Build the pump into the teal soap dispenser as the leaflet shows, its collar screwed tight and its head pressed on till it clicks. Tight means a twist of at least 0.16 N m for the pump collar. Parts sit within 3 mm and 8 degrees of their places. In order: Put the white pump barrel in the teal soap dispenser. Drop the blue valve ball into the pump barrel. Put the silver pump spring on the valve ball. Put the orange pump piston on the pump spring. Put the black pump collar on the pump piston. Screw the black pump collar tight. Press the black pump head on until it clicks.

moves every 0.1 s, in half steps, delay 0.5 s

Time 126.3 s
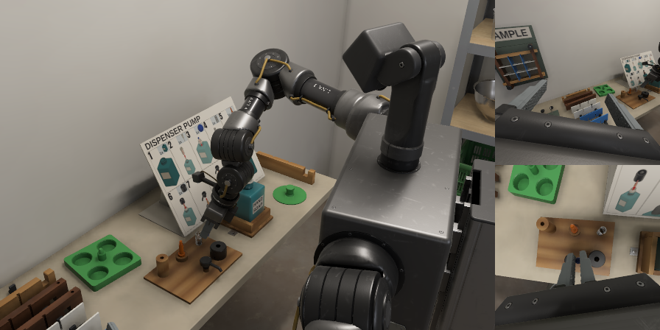C530 R479714529463592512532500595011e524619570 L441648381444507582578536551110e517689305

R553458605502528499500
R555468603499526498500
R554478599499524498500e600500530
R544498581500522500500
R526518551502516499500
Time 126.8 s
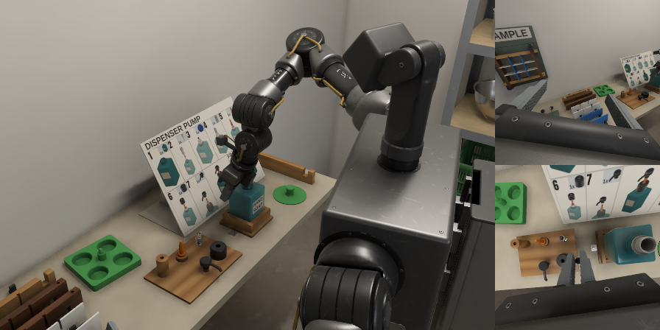C530 R492703553467592520553500585011e547611583 L442648381444507582578536551110e518688305

R511528522502510499500
R501520507
hold
hold
hold
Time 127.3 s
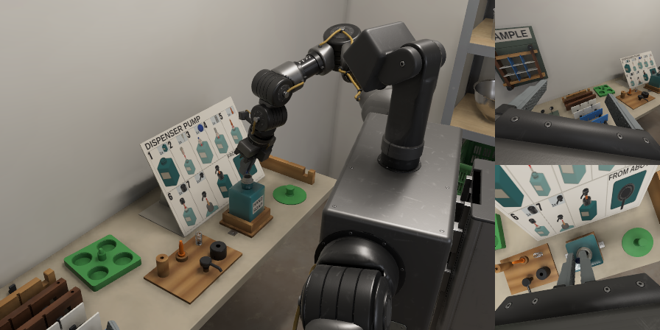C530 R503699574472593525567501574011e567611589 L442647381444507582578536551110e518688305

hold
R500500500500500500531
hold
hold
hold
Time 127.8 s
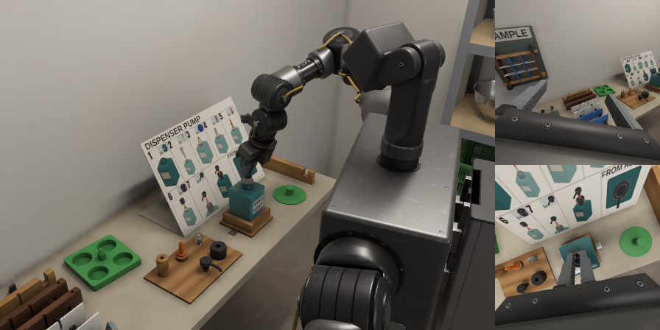C530 R504702575473593526569500572011e567614590 L442648381444507582578536551110e518688305

hold
hold
R499498498500498500500
R495480494500496500500
R484464485500492500500
R460466463500488500500
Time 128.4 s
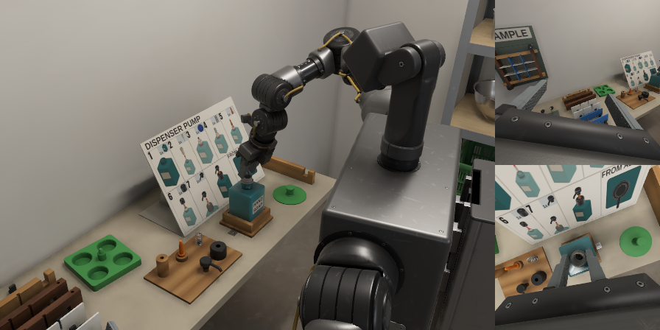C530 R504702575473593526569500572039e568614590 L442648381444507582578536551110e518688305

R437486443500484500500
R421510431500482500500e404486469
R416530427500480500500
R421546431500480500500
R428556432501480502500
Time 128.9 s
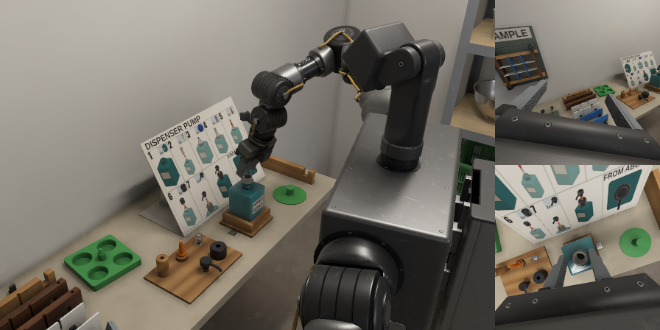C530 R503699574472593525567500574042e567612590 L442648381444507582578536551110e518688305

R434566439500482503500
R439574445500482503500
R447586454498480501500e444556472
R459588464501480502500
R476576478501486502500
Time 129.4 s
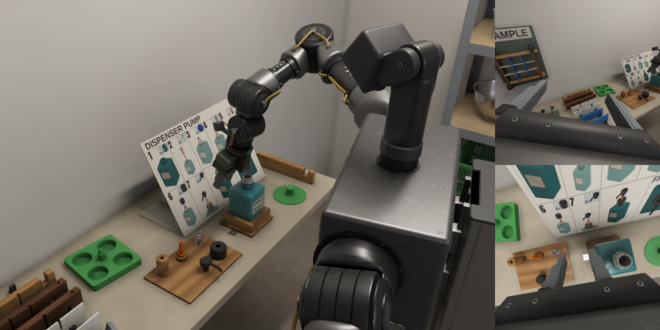C530 R483703557469593521554500584042e541612581 L441648381443507582578536551110e517688305

R491558489500490503500
R499530498
R501512502
R500500500500500500500
hold
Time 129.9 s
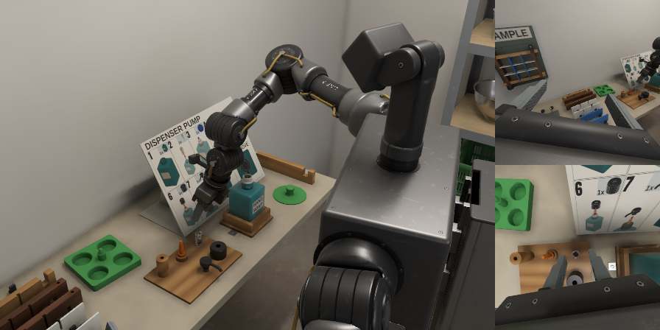C530 R471720546465592516541500591042e529623574 L441648381443507582578536551110e517688305

hold
R500512500
R501524502
R501532502
R500530500
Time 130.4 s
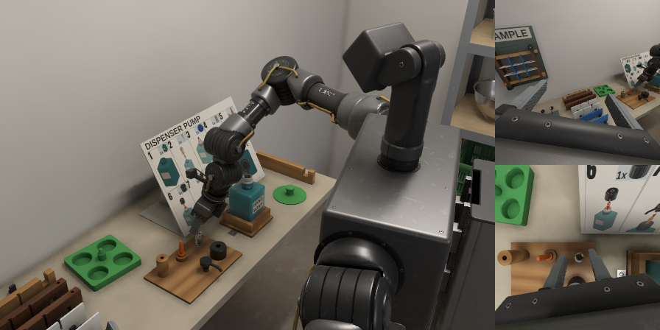C530 R470728545464592514537500593042e528629574 L442648381444507582578536551110e517688305

R500522500
R500512500
hold
hold
hold
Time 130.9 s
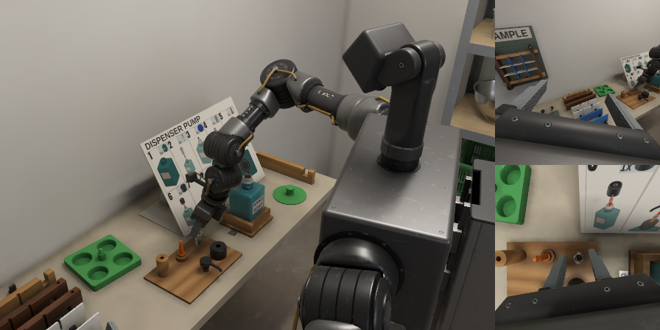C530 R470732545464592515538500593042e527633573 L441648381443507582578536551110e517688305

R500500500500500500472
hold
hold
hold
hold
hold
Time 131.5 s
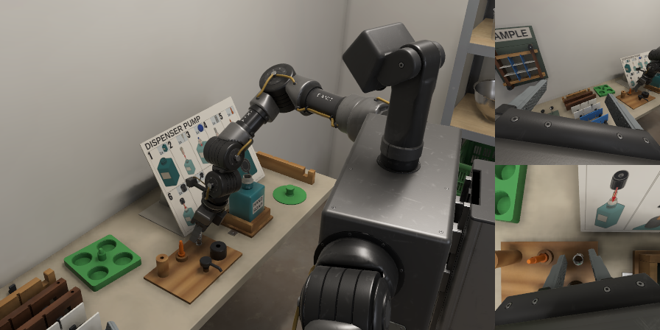C530 R469735545464592515537500593042e527634573 L441648381444507582578536551110e517688305

R500486500
R501460502500504500500
R507428508500508500500e510446505
R519406516500514500500e518430511
R535396528500516500500e535420520
R547396542500520500500e553424528
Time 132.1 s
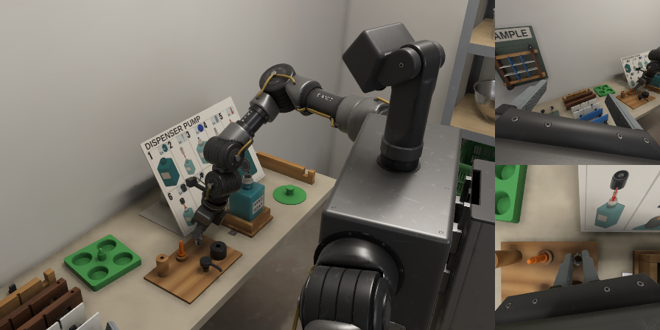C530 R470734544464592515537500593018e527634573 L441648381444507582578536551110e517688305

R559404552500520497500
R564414558500520497500
R571422563500520497500
R576428566500520500500
R581436570500520500500
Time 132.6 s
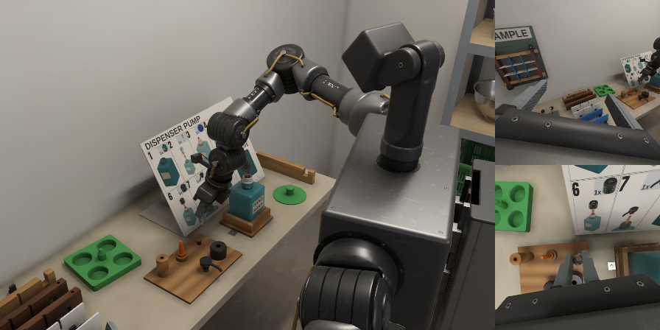C530 R475713549465592518547500588018e534618577 L441648381444507582578536551110e517689305

R585450574500520500500
R576476566500518497500e593496525
R557508551500514497500
R532524528502508499500
R513520512
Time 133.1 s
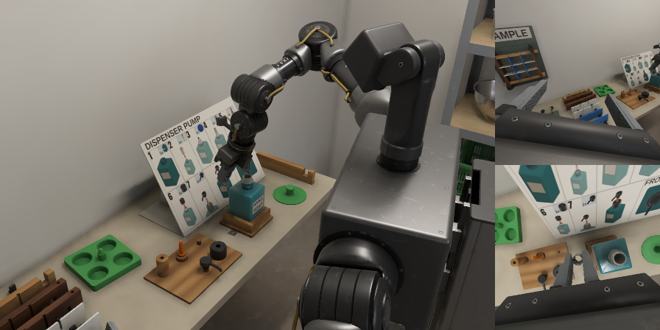C530 R492694564469592523561501579018e555608586 L441648381444507582578536551110e518688305

R503508503500502500500
hold
hold
hold
hold
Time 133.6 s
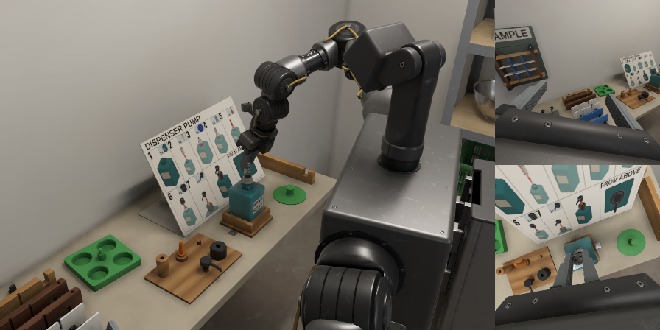C530 R504693575472592526569500573018e569609589 L442648381444507582578536551110e518688305

R500510500
R500518500
R500524500
R500524500
R500530500
R500530500
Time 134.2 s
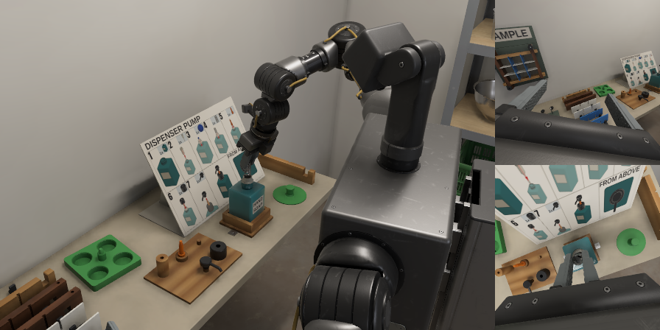C530 R504694575472592526569500572018e569610590 L441648381444507582578536551110e518688305

R500520500
hold
hold
hold
R500500500500500500518
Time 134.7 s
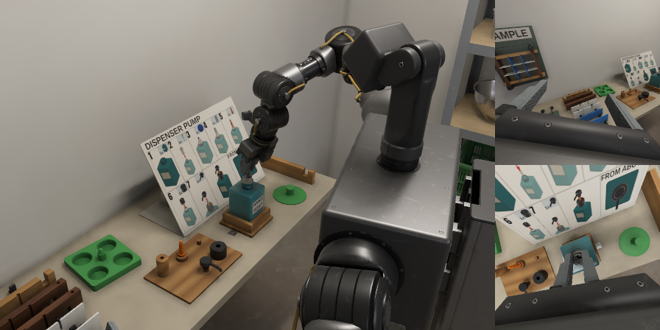C530 R504701575472592527569500572018e568614590 L441648381444507582578536551110e518688305

hold
hold
hold
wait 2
R496490495500498500500
R491474489500494500500
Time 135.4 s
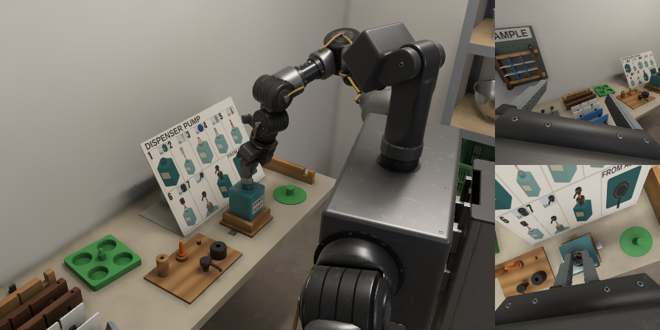C530 R504702575472592526569500572031e568614590 L441648381444507582578536551110e518688305

R474468473500488500500
R451478450500484500500e440472480
R431496430500480500500
R421514421500478500500
R421526421500476500500
R425534422500476500500
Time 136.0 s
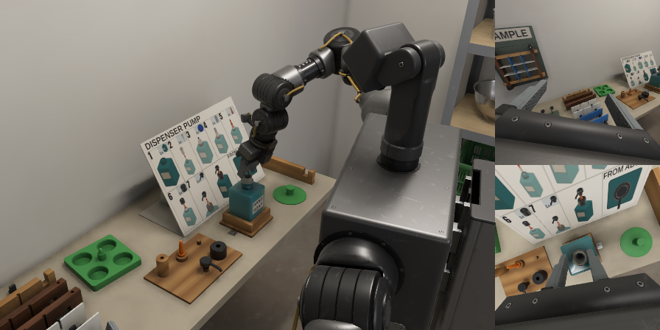C530 R503699574471592526567500574036e567612589 L441648381444507582578536551110e518688305

R427538425500478500500e412514460
R426542424498478501500
R427544425501476502500
R429546427501476502500
R431552430500476500500
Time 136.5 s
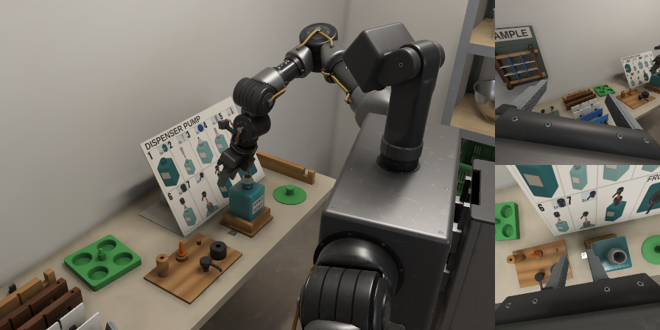C530 R488700559468592521555500584036e548610583 L441648381443507582578536551110e518688305

R437556433498478501500
R449556444498480501500
R466548464500486503500e468532472
R484532485e487522488
R495516497e493510495
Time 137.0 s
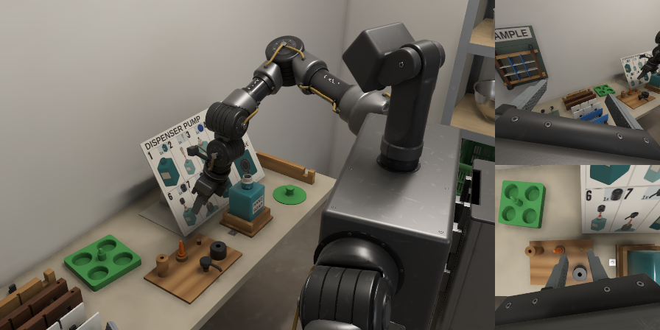C530 R468711539464592514536499593036e524618570 L441648381443507582578536551110e518688305

R500504500500498500500
hold
hold
R501520502
R501540502
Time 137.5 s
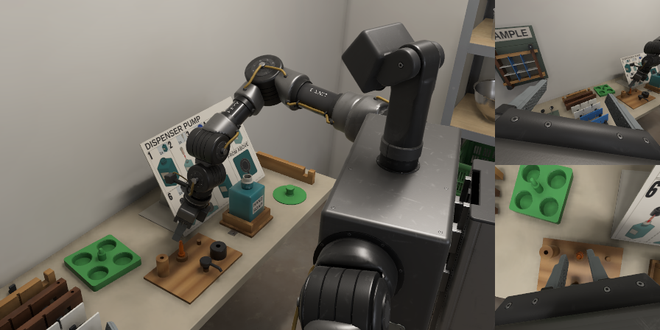C530 R459722529462592510524500597036e517625564 L441648381443507582578536551110e517688305

R503554503
R498550501
R501534502
R500516500
R500504500
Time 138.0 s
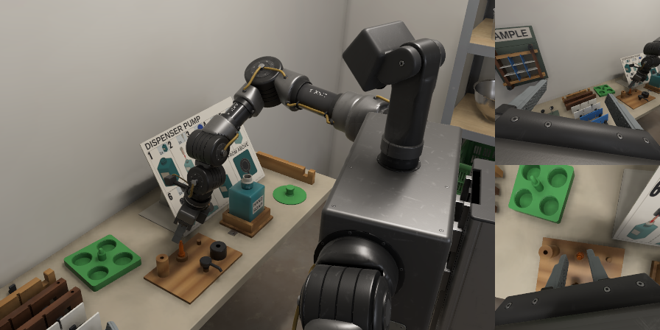C530 R459725529462592510524499597036e517629564 L441648381444507582578536551110e518688305

hold
hold
hold
R500498500500500500472
hold
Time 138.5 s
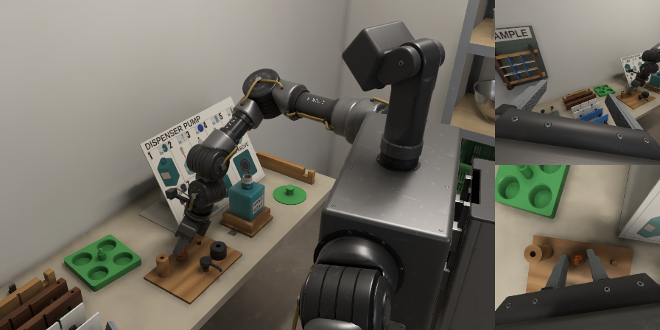C530 R459734529462592510524500597036e516634563 L441648381444507582578536551110e518688305

hold
hold
hold
hold
R501486502500502500500
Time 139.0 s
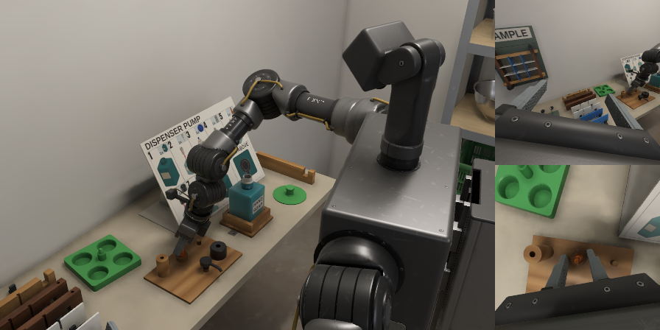C530 R459734529462592510524500597022e516634563 L441648381444507582578536551110e518688306

R501460502498504501500
R510432512498510501500
R529414530500516500500e525432523
R548410549502520499500
R561414561500522500500
R567422569499522498500
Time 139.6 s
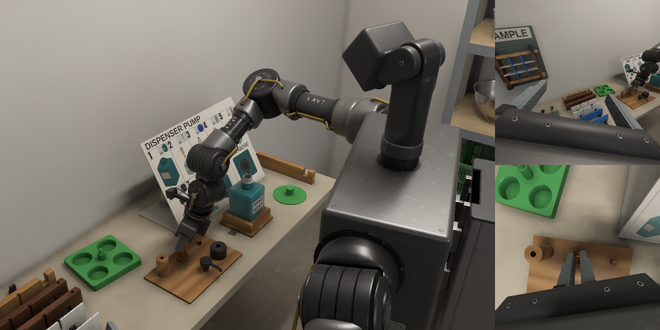C530 R459731529462592510525500597011e517632564 L441648381444507582578536551110e518688306

R573428575499524498500
R574432576502524499500
R575436578502524499500e588452543
R577440579502522499500
R578446581499522498500
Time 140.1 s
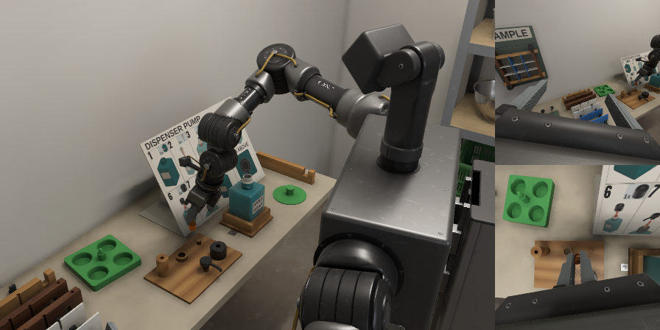C530 R470710540464592515539501592011e528617573 L441648381444507582578536551110e517689305

R582454582499524498500
R583462584499524498500
R574482573502522499500
R556506555502516499500e563512517
R533520535502510499500
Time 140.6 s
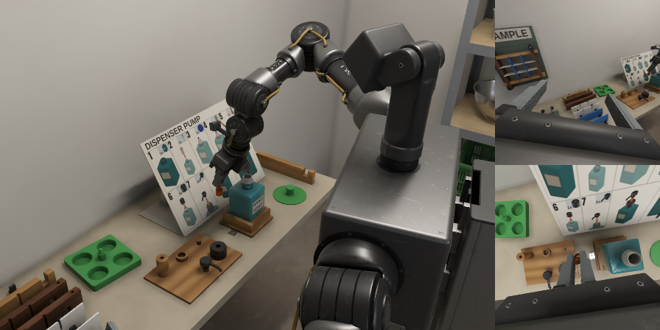C530 R488695559467592522556500583011e550607583 L441648381444507582578536551110e517689305

R513516518502506499500
R504508505
hold
hold
R500500500
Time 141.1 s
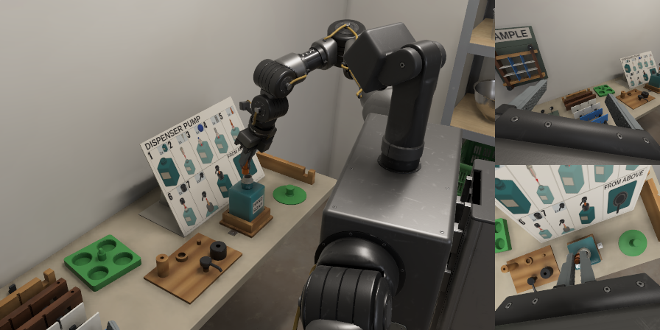C530 R503691574471592526568500574011e568608589 L442647381444507582578536551110e517688305

hold
R498502501
R500510500
R500518497
R502524499
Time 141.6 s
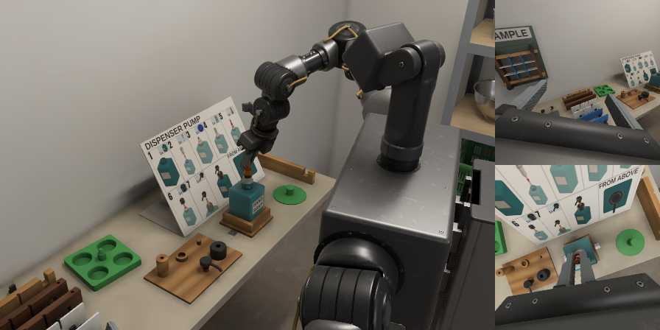C530 R504693575472592527569500572011e570609589 L442648381444507582578536551110e518688305

R500526500
R500524500
R500518500
R500510500
hold
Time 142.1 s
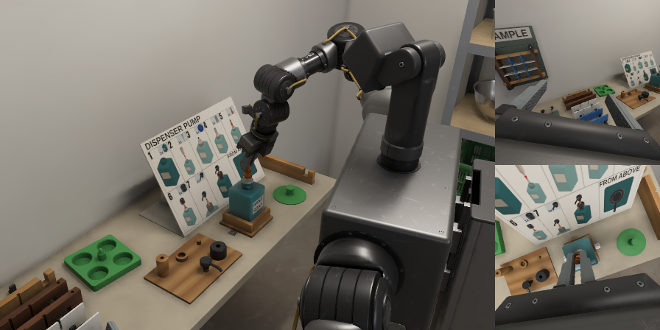C530 R504696575472592527569500572011e569611590 L441648381444507582578536551110e518688305

hold
hold
R500500500500500500540
R500500500500500500540
R500500500500500500540
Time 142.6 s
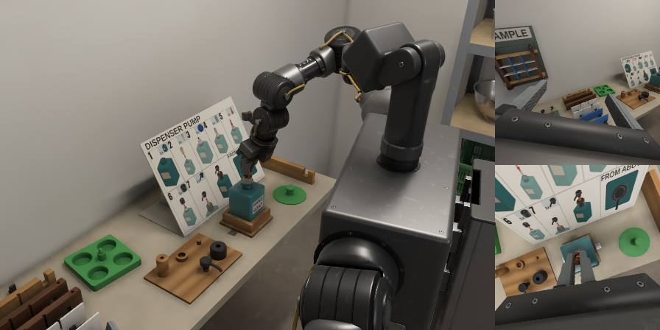C530 R504700575472592527569500572011e568613590 L441648381444507582578536551110e518688305

R500500500500500500540
R500500500498500501539
hold
hold
hold
R500486500
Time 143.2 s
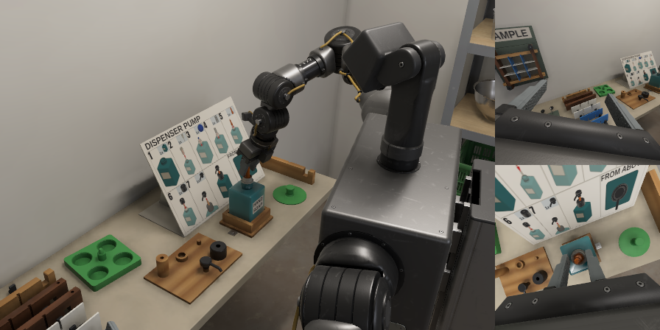C530 R504700575472592527569500572045e568613590 L441648381444507582578536551110e518688305

R500464500499498498500
R498440494497490497500
R493430482496478493500
R484442463494468490500e494460490
R472474440492464488500
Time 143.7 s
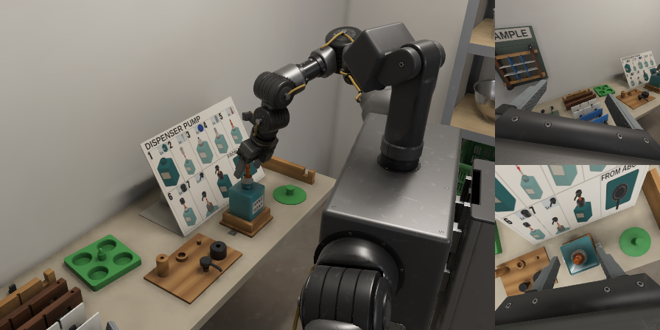C530 R504699575471592527569501572070e569613590 L441648381443507582578536551110e518688305

R464508425492462488500
R463532421494462487500
R466544427494462487500
R468554430494462487500
R471560433494462487500e425518478
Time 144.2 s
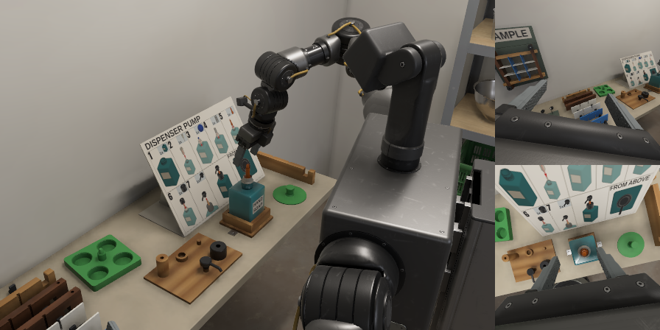C530 R501686569473595518554500584070e568605588 L442647381443507582578536551110e518688305

R475562437497464487500
R475564440497464487500
R476568444498462486500
R477572449498462486500
R481576453500462487500
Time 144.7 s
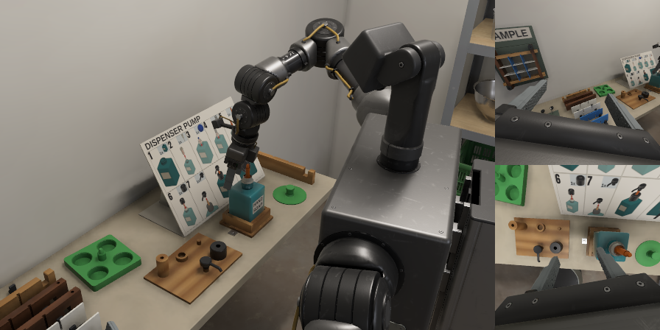C530 R493697551480598505525500597070e550608583 L442648381443507582578536551110e518688305

R485578458500462487500
R487580466502464487500e438546459
R492572478504468489500e448538461
R495558488502476493500
R499538496502486496500
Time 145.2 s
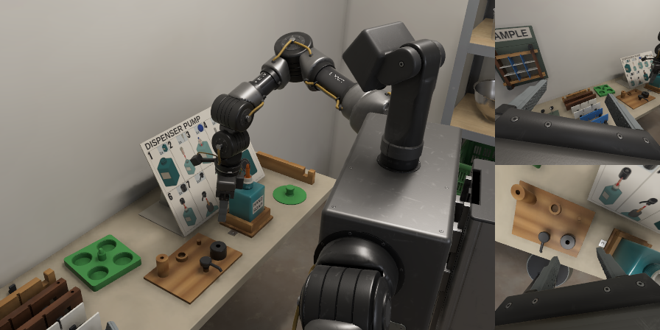C530 R487714537491600499493500600070e532616575 L441648381443507582578536551110e518688305

hold
R503504500
hold
hold
R500516500
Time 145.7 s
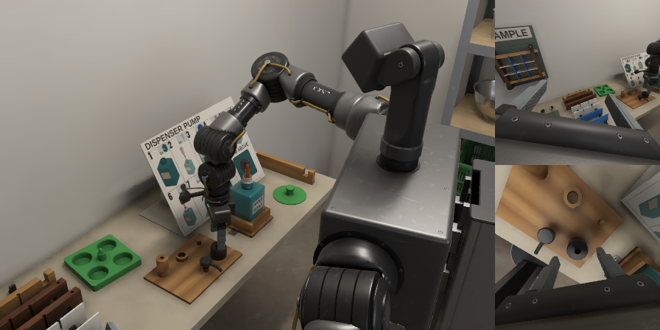C530 R485730532500600500470500595070e521625568 L441648381443507582578536551110e518688305

R501532502
R501544502
R501542502
R500528500
R500514500
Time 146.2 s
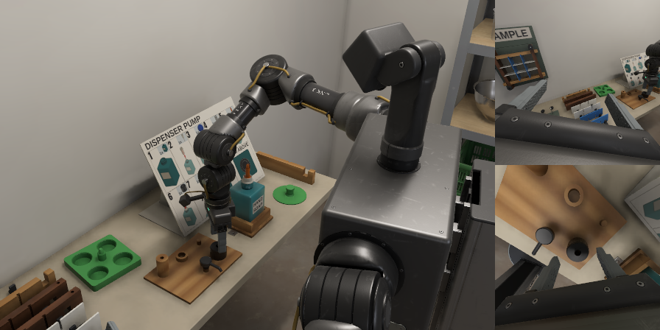C530 R485731532500600500470500595070e520626568 L441648381444507582578536551110e518688305

hold
R502502499
hold
hold
hold
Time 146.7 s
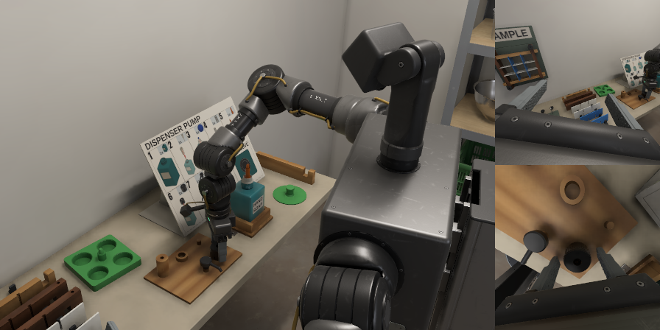C530 R485739532500600500470500595070e519632567 L441648381443507582578536551110e518688305

R500500500500500500469
hold
hold
hold
hold
hold
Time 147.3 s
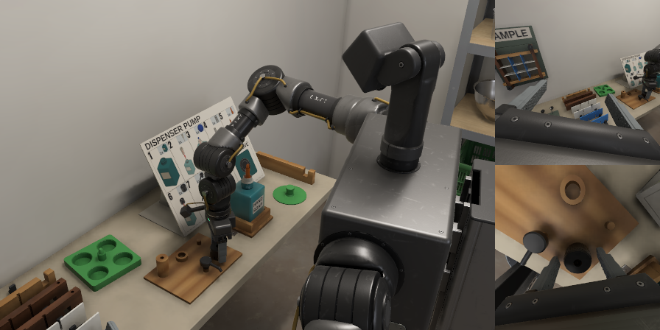C530 R486740532500600500470500595070e519633567 L441648381444507582578536551110e518688305

R501488502500496500500
R501466502500490500493
R502444506500480500504
R506432516500470500500
R511428525500462500500
R516430531499460498500e532438522
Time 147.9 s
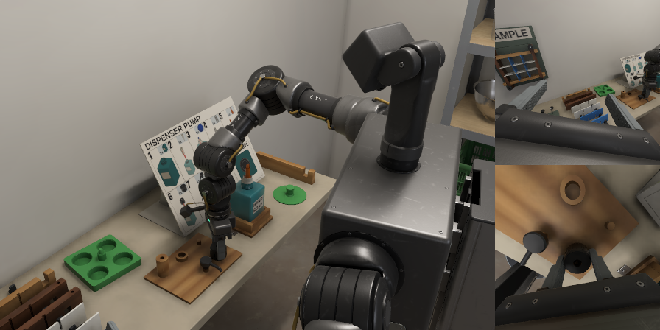C530 R485740532500600500470500595045e519632567 L441648381444507582578536551110e518688305

R517430535499458498500e538438523
R517432538499460498500e540444521
R520434541500458500500
R520434544500458500500e549466526
R521438545500458500500e552476526
